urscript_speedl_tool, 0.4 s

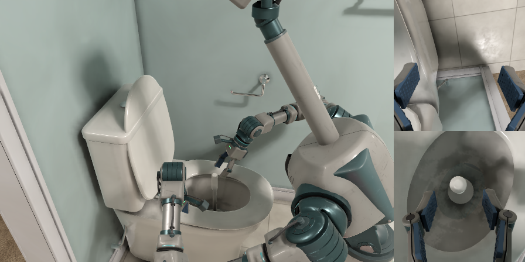R 66 876 992, -53 84 -12, -22 0 98, 59. L -87 862 717, 0 100 0, -41 0 -91, 96. Base. Camera 1411, -2 57 82, 100 3 0

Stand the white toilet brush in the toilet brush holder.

speedl(in_tool([0.004, -0.002, 0.109, 0.01, 0.00, 0.00]), a=5) # right
rq_move(117) # right
speedl(in_tool([0.000, 0.000, 0.000, 0.00, 0.00, 0.00]), a=5) # left
rq_move(0) # left
set_base([0.000, 0.000, 0.000])
